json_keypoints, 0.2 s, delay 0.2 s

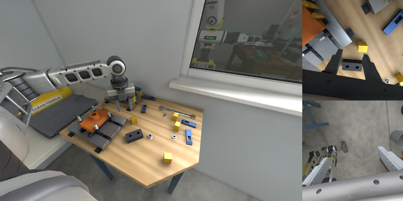R 269 -419 206, 0 0 -100, -7 -100 0, 110. L 400 316 122, 0 1 -100, 67 -74 -1, 46. Base. Camera 118 37 458, 71 34 -61, 43 -90 0
{"right": {"points": [268.7, -419.3, 325.6, 274.0, -354.3, 205.8, 264.3, -483.9, 205.5]}, "left": {"points": [399.9, 315.5, 242.0, 421.7, 291.7, 121.8, 377.5, 340.7, 122.2]}, "base": [0.0, 0.0, 0.000]}

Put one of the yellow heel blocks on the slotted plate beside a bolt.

{"left": {"points": [419.0, 287.9, 195.3, 444.5, 267.1, 75.2, 392.9, 308.3, 75.3]}, "base": [-0.2, 0.0, 0.000]}
